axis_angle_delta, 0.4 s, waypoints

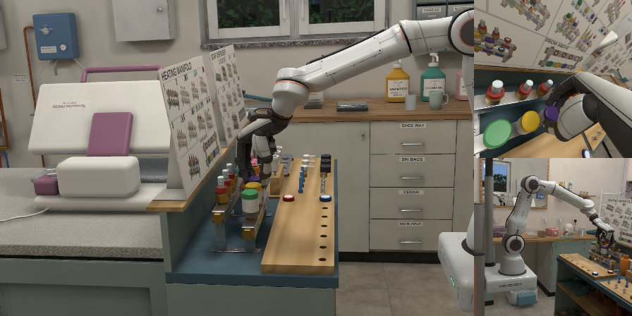R 662 -83 1002, 1 -2 -100, 70 -71 2, 31, tips 21 40 176, 34 92 178, 8 93 177, -14 61 79, -31 60 72. Base. Camera 450 1349 1435, 17 -95 -25, -98 -17 -5

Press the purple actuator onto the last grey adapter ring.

position: 0.0 0.0 0.3; rotation: -0.29 0.72 0.63 0.4; gripper: 1.7; thumb: 0.2 2.4 -0.7; index: -0.2 -1.2 -0.3; middle: 0.0 -1.2 -0.4; ring: -0.1 0.0 0.0; little: 0.1 -0.1 0.0
base: 0.0 0.0 0.0
